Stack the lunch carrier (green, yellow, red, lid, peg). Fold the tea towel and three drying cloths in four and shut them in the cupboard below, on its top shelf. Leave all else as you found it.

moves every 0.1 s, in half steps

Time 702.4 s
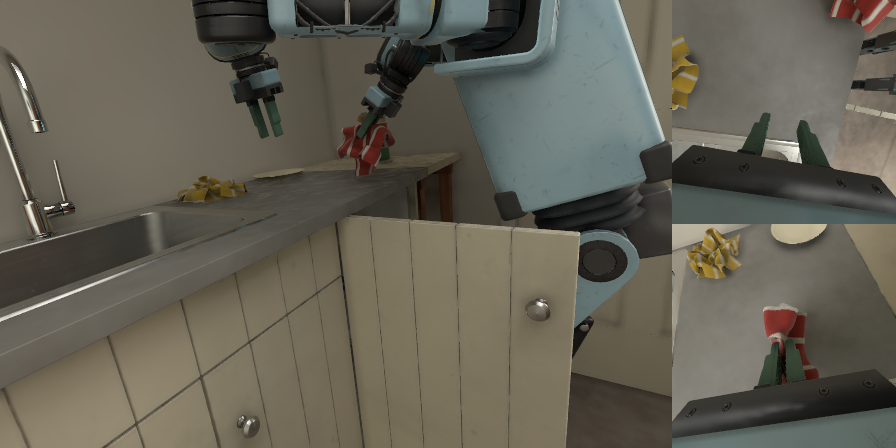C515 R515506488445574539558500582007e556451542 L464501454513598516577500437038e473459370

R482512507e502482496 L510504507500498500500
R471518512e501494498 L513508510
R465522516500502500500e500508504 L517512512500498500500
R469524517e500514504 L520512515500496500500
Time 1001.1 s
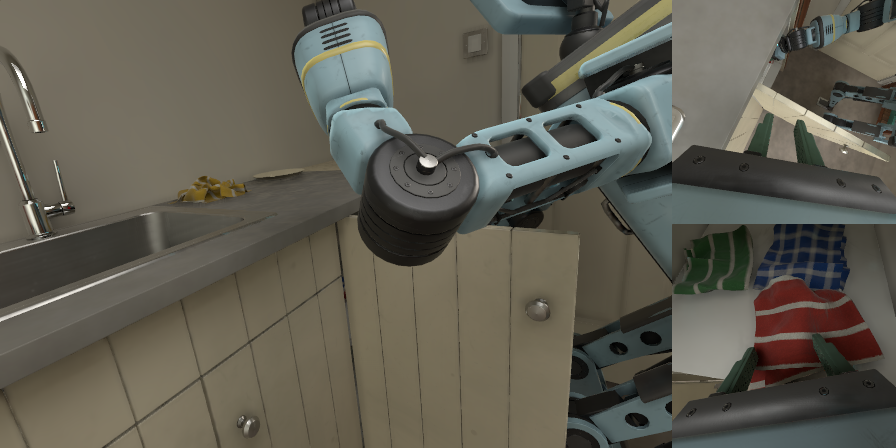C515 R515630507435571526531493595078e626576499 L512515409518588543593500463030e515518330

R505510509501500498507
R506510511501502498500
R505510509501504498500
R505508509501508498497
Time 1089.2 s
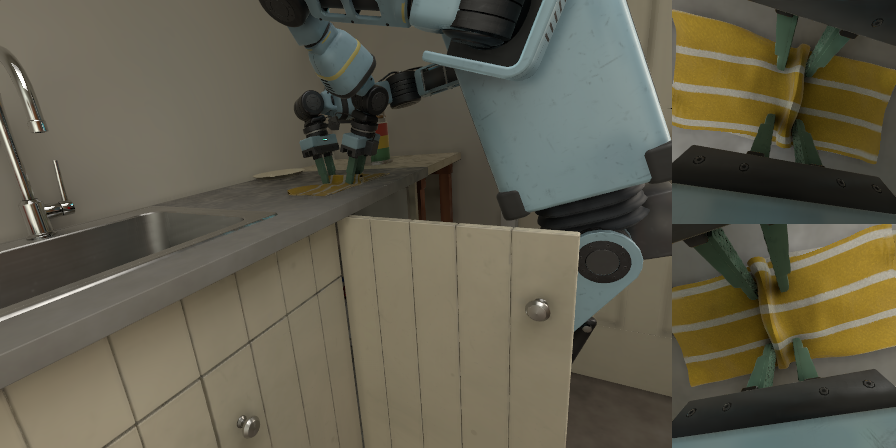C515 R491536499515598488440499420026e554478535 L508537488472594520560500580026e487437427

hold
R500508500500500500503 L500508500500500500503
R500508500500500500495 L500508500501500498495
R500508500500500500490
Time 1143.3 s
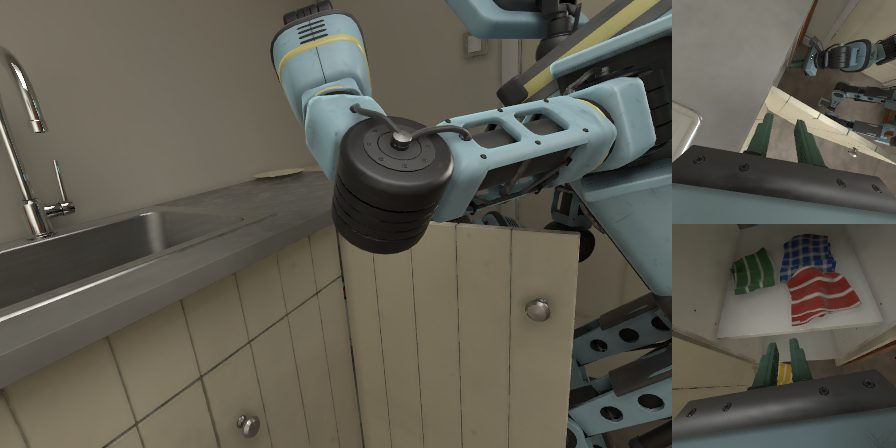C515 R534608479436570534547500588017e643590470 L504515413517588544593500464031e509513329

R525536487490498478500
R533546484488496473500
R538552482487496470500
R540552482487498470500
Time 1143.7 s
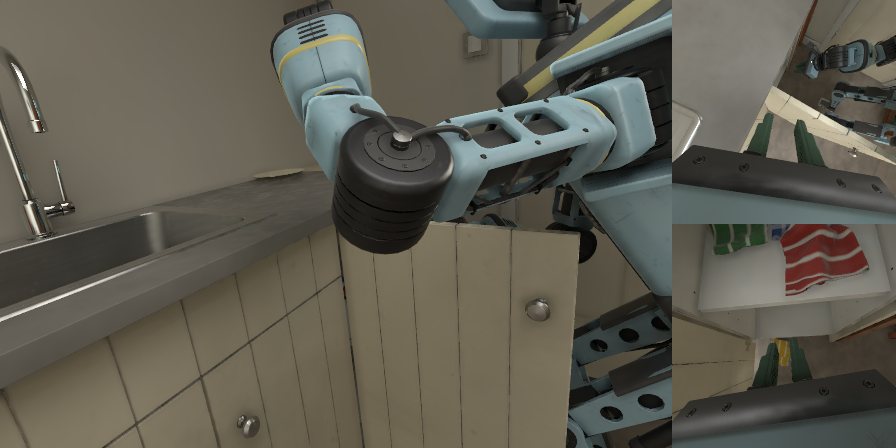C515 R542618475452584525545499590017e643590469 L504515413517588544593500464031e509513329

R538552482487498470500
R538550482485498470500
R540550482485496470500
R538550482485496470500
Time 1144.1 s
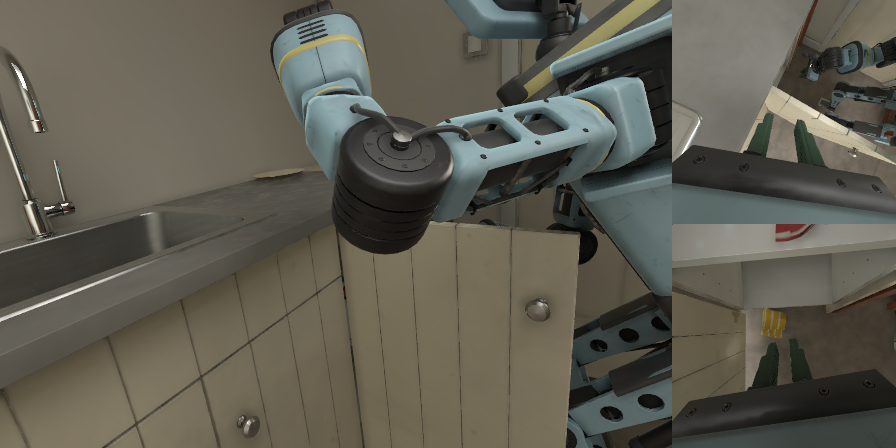C515 R550629471472595514542499591017e642590467 L504515413517588544593500464031e509513329

R538550482487498470500
R540548482487498470500
R540546482485496470500
R536542483486496472500
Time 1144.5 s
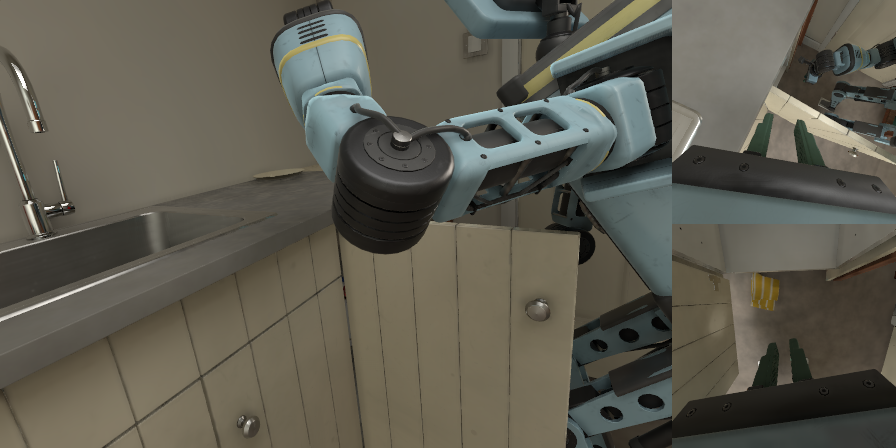C515 R559640467494600503540500592017e640589466 L504515413517588544593500464031e509513329

R531538483489498476500
R522526490493498482500
R512514497
R505506498499500497500
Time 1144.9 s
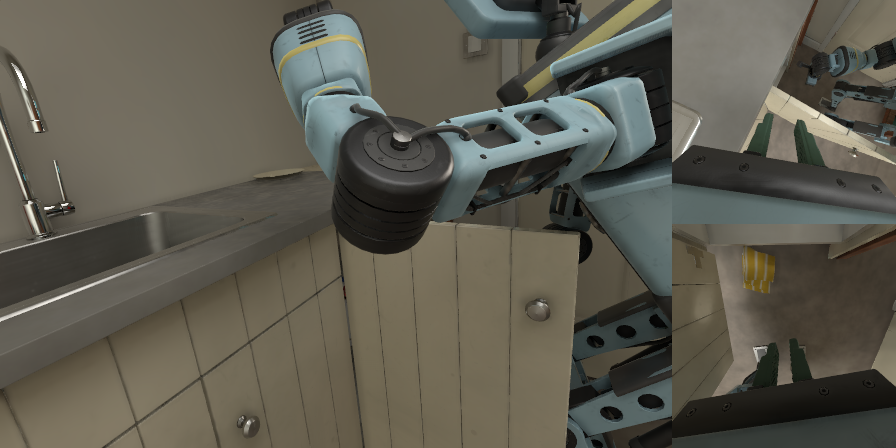C515 R563645465504600498539500592017e638589465 L504515413517588544593500464031e509513329

R503502499
hold
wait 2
B498497499
B493492497
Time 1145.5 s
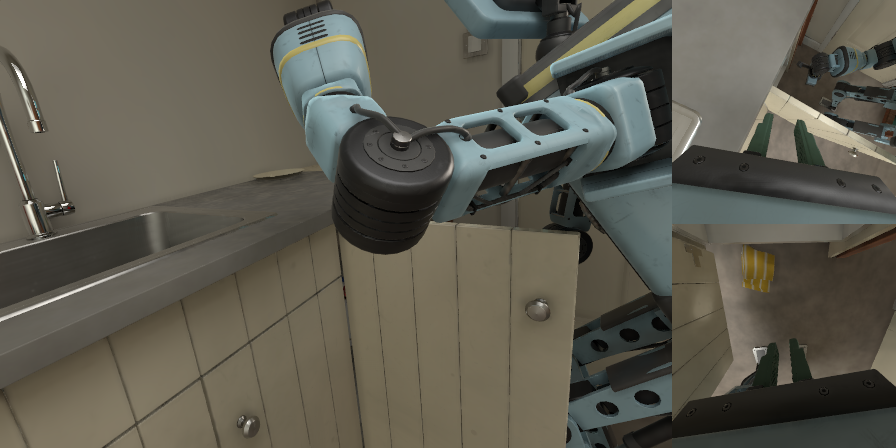C515 R563645465505600498539500592017e638589465 L504516413517588544593500464031e510513329

B487486495
B482480493
L502498501 B478476491
B475472490
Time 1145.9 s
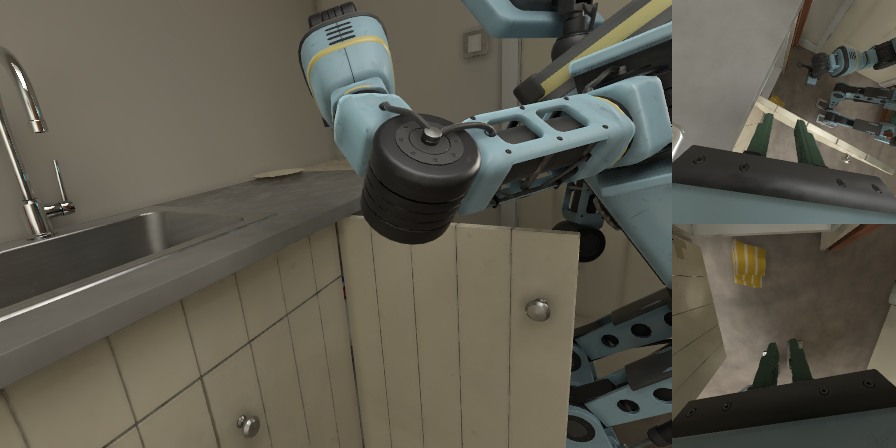C515 R575645470505600498541500591017e650589468 L515516419518588544593500462031e518513334

B472469489
B470466488
B468465487
B468465487
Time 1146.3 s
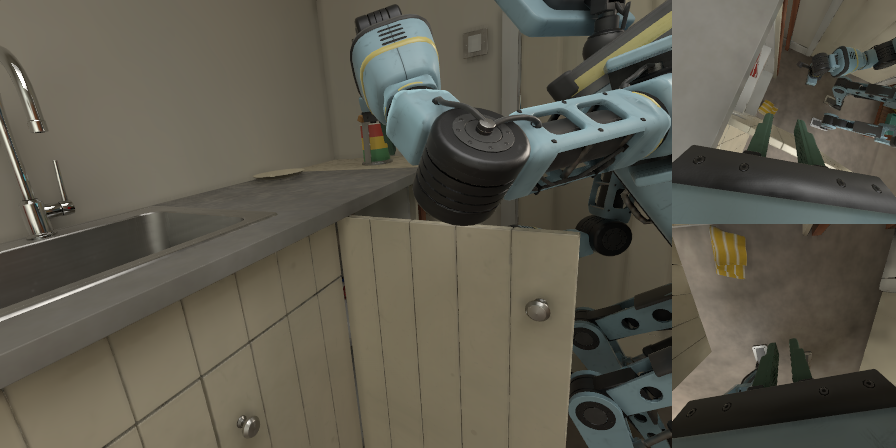C515 R596645477504600498544500590017e671589473 L534516429519588543591500459031e535513344

B468466487
B470467487
B472470489
B475473490
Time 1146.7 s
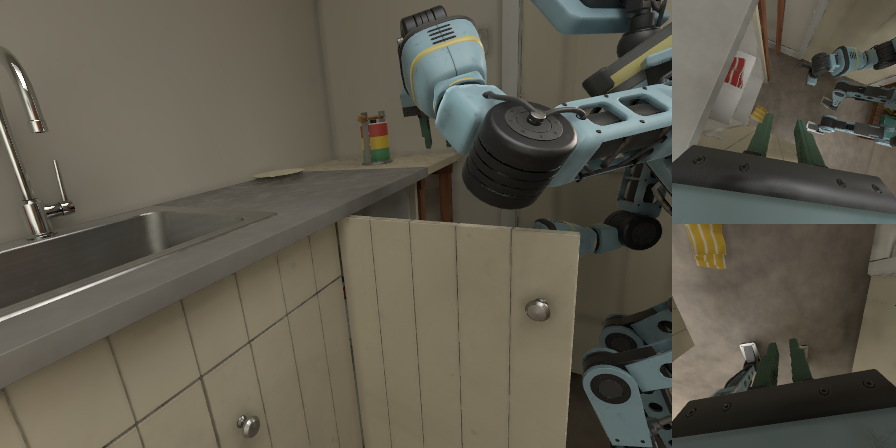C515 R618645484504600498548500588017e692589477 L555515438521588542589500455031e551513353

B479477491
B484482493
B488486495
B494492498
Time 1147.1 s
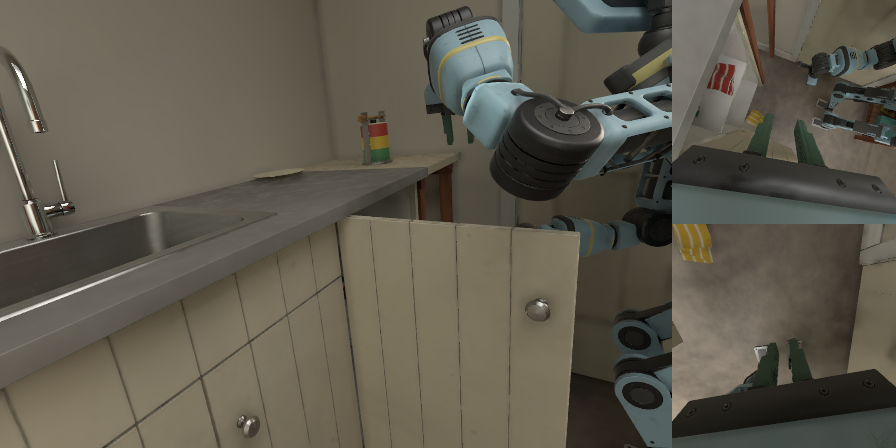C515 R631645488504600498550500587017e705589479 L566515443522588542588500453031e561513359

hold
hold
hold
hold
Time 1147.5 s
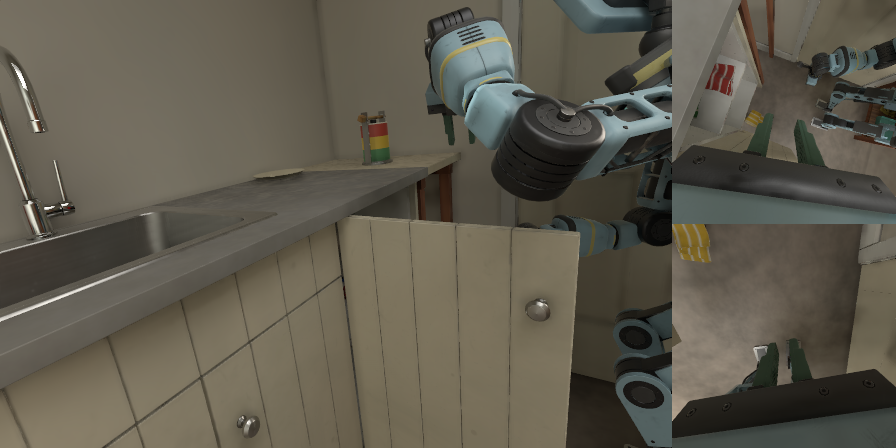C515 R631645488504600498550500587017e706589479 L566516443522588542588500453031e562513359

hold
hold
hold
hold
L500504504498500499500
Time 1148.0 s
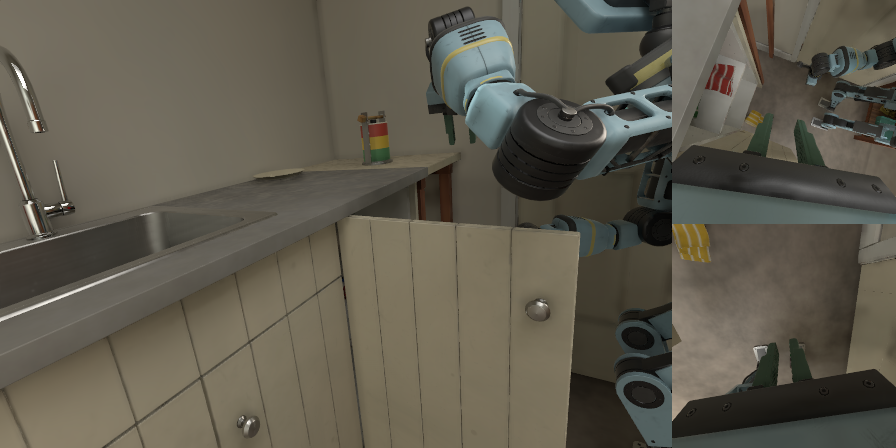C515 R631645488504600498550500587017e706589479 L567515443522588542588500453031e562513359

L503514514496500500500
L505524524492498499500
L507534534489498500500e491500535
L510544543484498502500e490498544
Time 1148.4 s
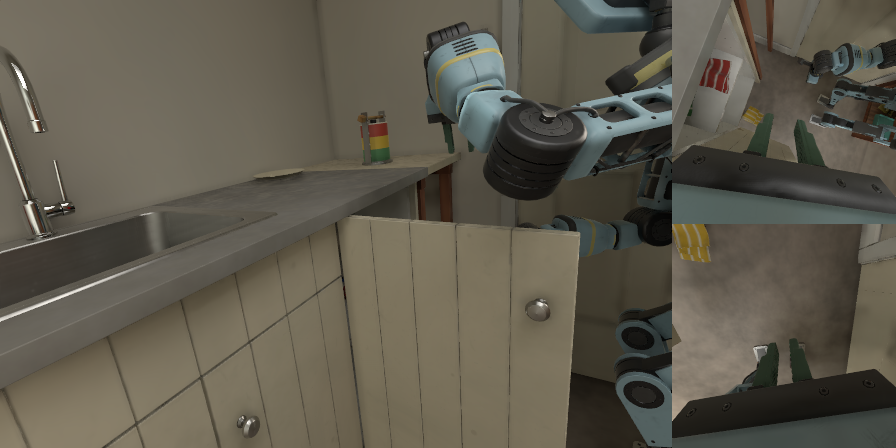C515 R631645488504600498550500587017e706589479 L568522449521591535589497454031e560514364

L514552549481496503500e490500554
L520562556481496505500e491500561
L523568558479496508500e492498569
L527572559475496513500e495496578
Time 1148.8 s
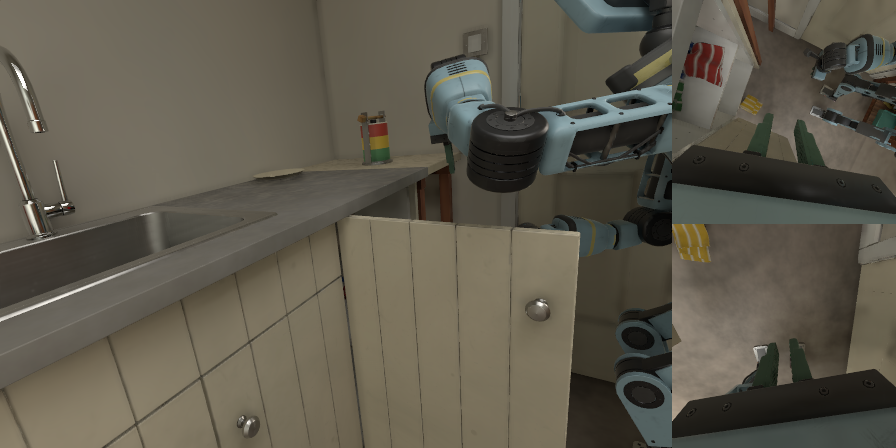C515 R631645488504600498550500587017e706589479 L572536461516597520590494458031e558514377

L528576556475496518500e500494582
L530578552475498522500e504492587
L530576547476498527500e508490584
L526572541479498530500e513488586
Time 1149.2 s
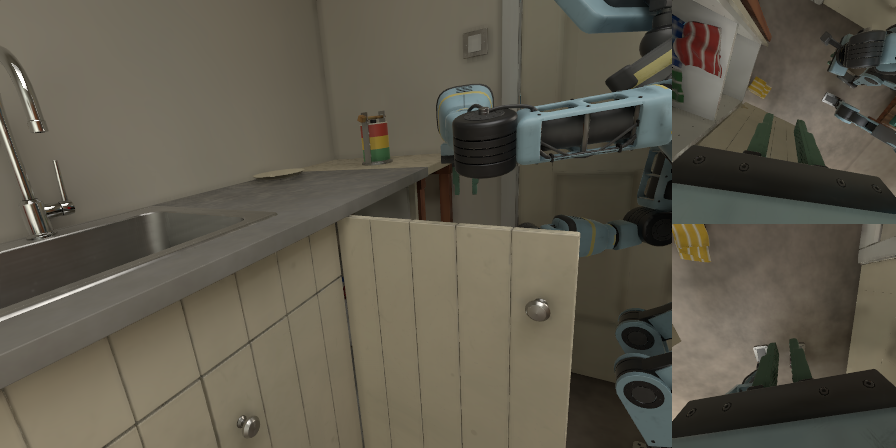C515 R631645488504600498550500587017e706589479 L579553472498600501592502460031e559512396

L522568535482500532500e516486579
L518564529483502534500e519486573
L511554526487502536500e522484570
L506546522490502533500e523486562
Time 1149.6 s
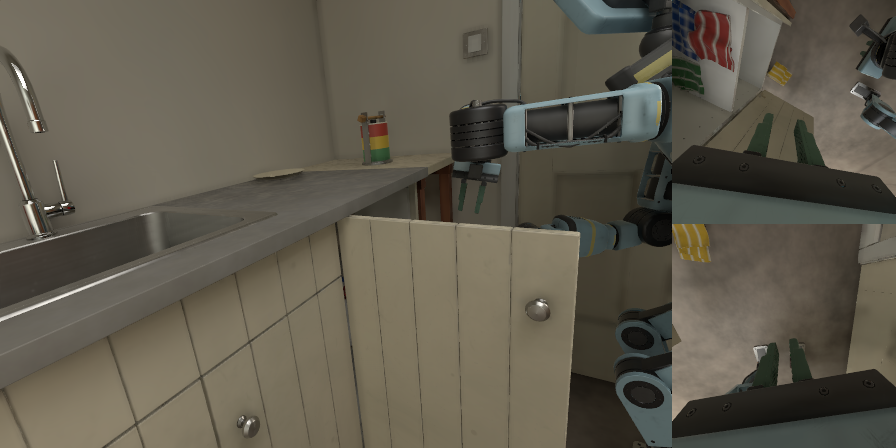C515 R631645488504600498550500587017e706589479 L582565478476597491589518458031e563509413

L503538519493504532500e523486553
L499530513495504528500e521488544
L498522510496504524500e520488539
L496516509498504519500e516492529
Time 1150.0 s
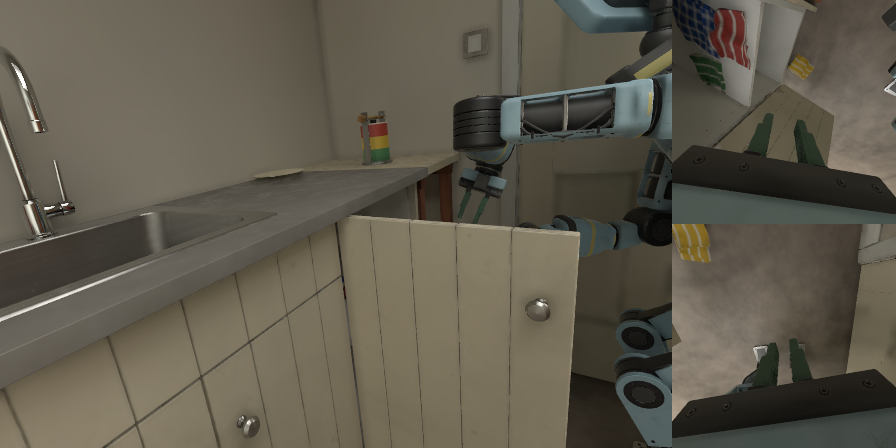C515 R631645488504600498550500587017e706589479 L582572481454588487581536454031e568507423

L498510506499502513500e510494517
L499506502499500506500
L499502502501500503500
hold
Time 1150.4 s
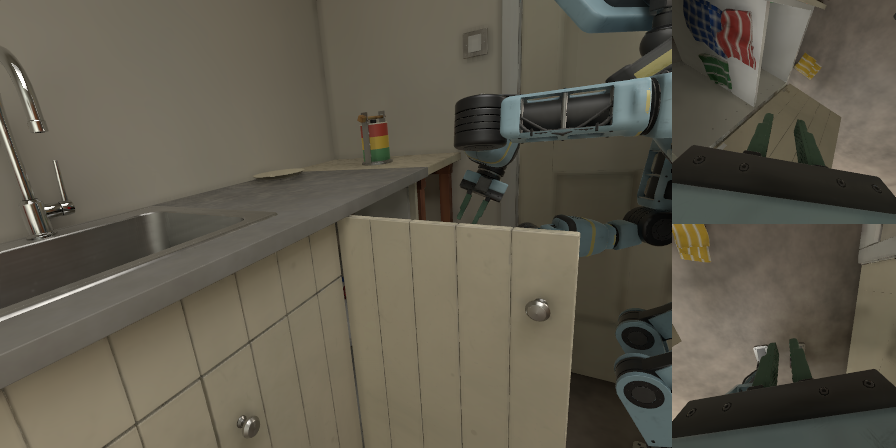C515 R631645488504600498550500587017e706589479 L582573482450586488579540454031e569506426

hold
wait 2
L504502502501498498500
L507508503502496494500
L512514507504494491500
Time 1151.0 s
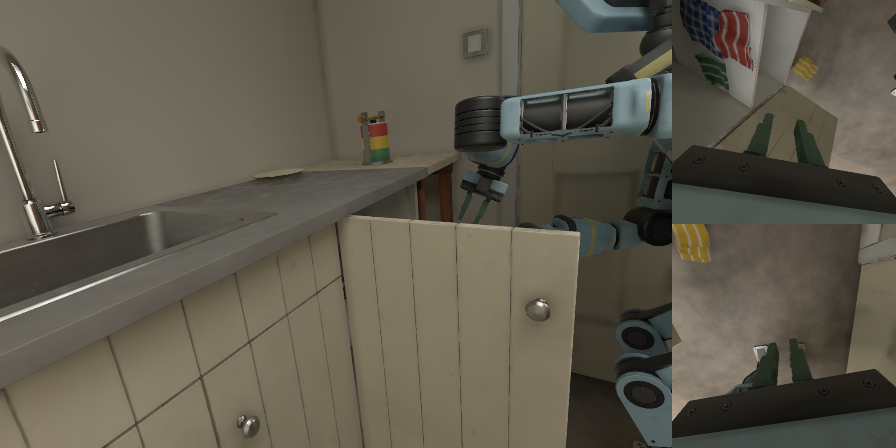C515 R631645488504600498550500587017e706589479 L583574483452587488581538456031e569507426

L516518509507490490500e499530497
L521520513510488487500e501540498
L524524519513484484500e502544496
L526524526517480481500e503548497
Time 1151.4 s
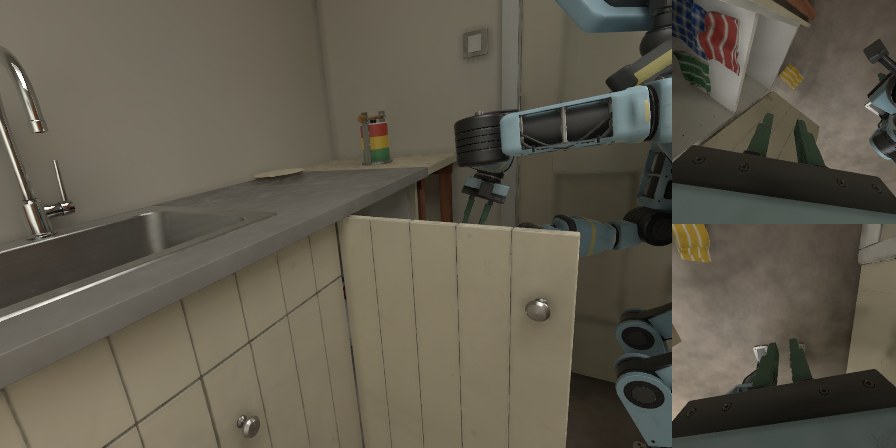C515 R631645488504600498550500587017e706589479 L587579486463593491589532468031e569514425

L526526535520478478500e506554496
L525526543523474477500e509560495
L523526547527468477500e513564495
L518528549528464475500e517570492
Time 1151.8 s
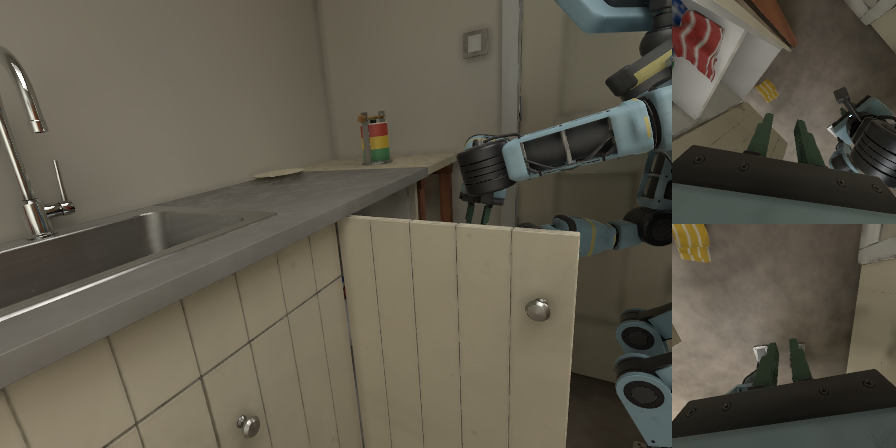C515 R631645488504600498550500587017e706589479 L593584496481598502598519493031e571527424

L512528549526460474500e520572489
L505534545525456472500e523576486
L494538539525450472500e526578479
L485546530521444472500e533580475
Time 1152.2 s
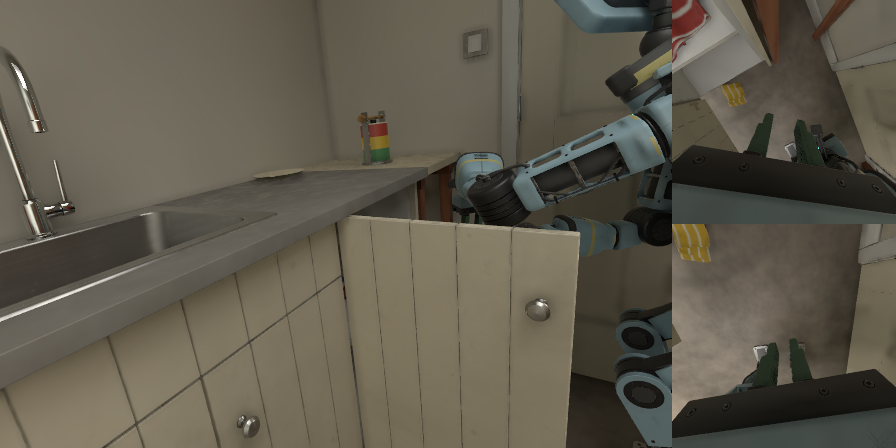C515 R631645488504600498550500587017e706589479 L593592505499599516595496530031e576543421

L476556520517440470500e538580473
L468566508515438470500e540578467
L462578492510436472500e544576462
L460590476505436472500e548572459
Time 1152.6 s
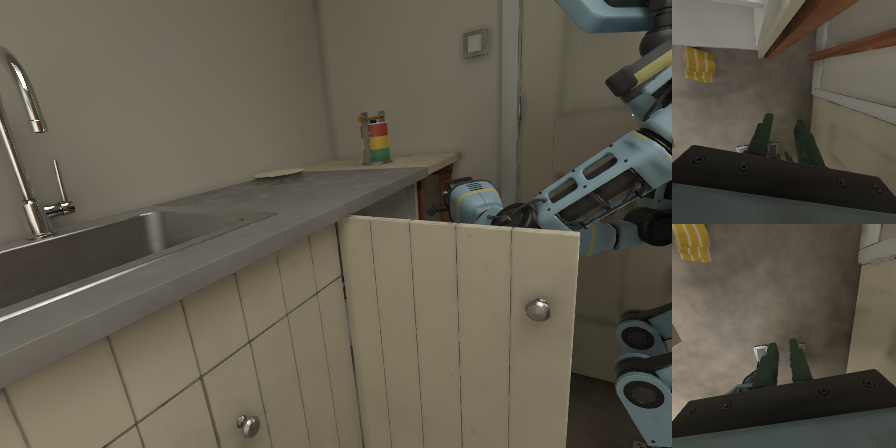C515 R631645488504600498550500587017e706589479 L587605506509596526572475565031e585560415

L460602461501434472500e551568457
L461614444496432474500e556564454
L463622428492432477500e559560453
L464624415490434483500e561554454
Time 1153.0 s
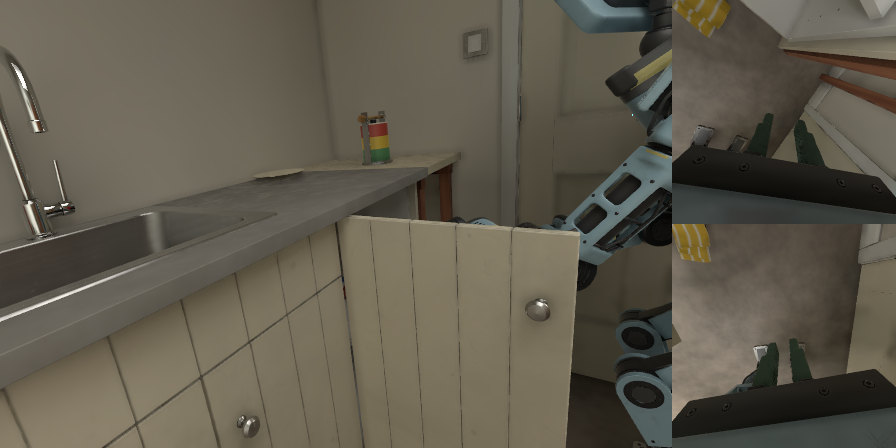C515 R631645488504600498550500587017e706589479 L578629494514594530525467591031e597574406

L467626405489436489500e562546457
L471622401487438495500e560538461
L478616393484442497500e559534464
L490610387483448499500e557530468
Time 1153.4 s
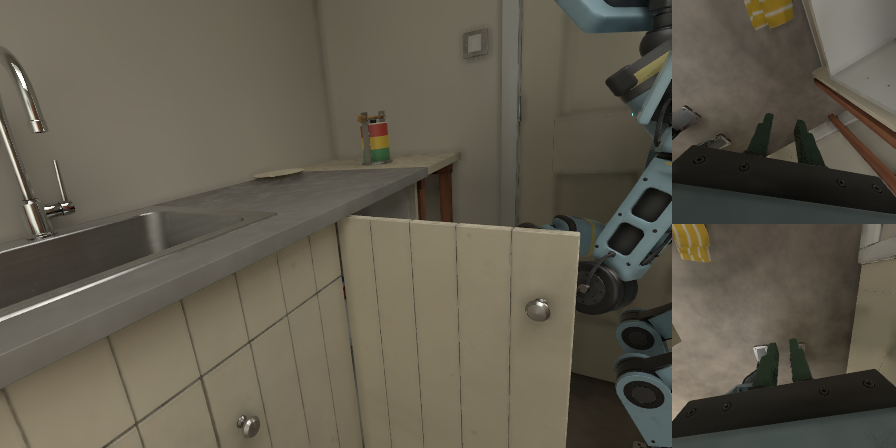C515 R631645488504600498550500587017e706589479 L572659469506597524473478594031e611583397

L499602384482454501500e555524469
L508592384482460501500e551520472
L516582387482466501500e546516474
L522570396482470501500e540512478
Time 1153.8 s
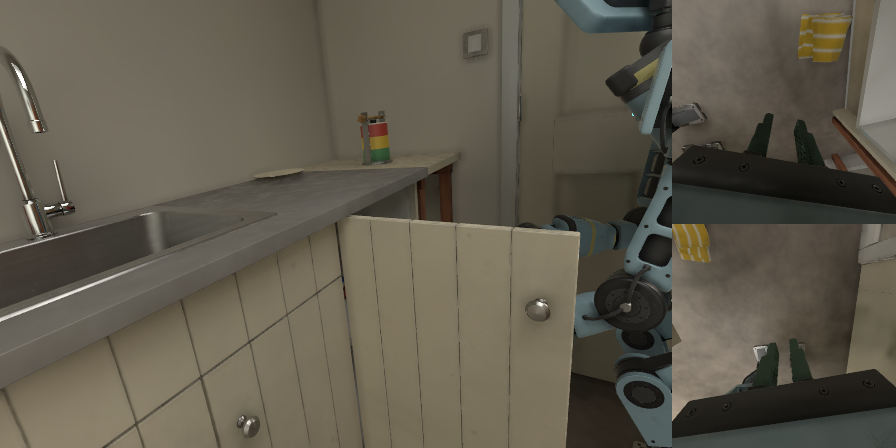C515 R631645488504600498550500587017e706589479 L575679443501599512447490584031e622588391

L527560407482474501500e536510481
L526550418487480501500e531506483
L523538431489486500500e526504485
L518526449491490501500
